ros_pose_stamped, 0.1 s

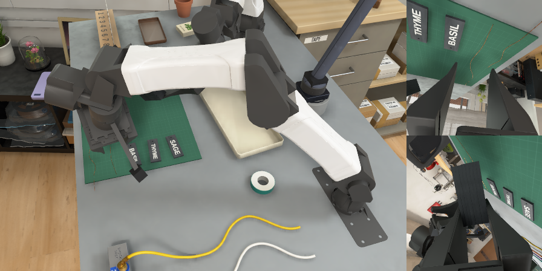R 402 -60 86, 80 38 -46, -55 19 -81, 31. L 522 70 62, 9 -50 -86, 98 18 0, 46. Camera 476 586 640, -20 -64 -74, -96 28 1
right_pose: {position: {x: 0.4017, y: -0.0600, z: 0.0856}, orientation: {x: -0.609, y: 0.600, z: -0.180, w: 0.487}}
right_gripper: {position: 0.0309}
left_pose: {position: {x: 0.5219, y: 0.0698, z: 0.0625}, orientation: {x: 0.619, y: 0.740, z: -0.169, w: 0.203}}
left_gripper: {position: 0.0458}

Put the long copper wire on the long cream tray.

right_pose: {position: {x: 0.4074, y: -0.0683, z: 0.0855}, orientation: {x: -0.571, y: 0.645, z: -0.141, w: 0.488}}
right_gripper: {position: 0.0287}
left_pose: {position: {x: 0.5304, y: 0.0706, z: 0.0407}, orientation: {x: 0.630, y: 0.732, z: -0.168, w: 0.199}}
left_gripper: {position: 0.0457}
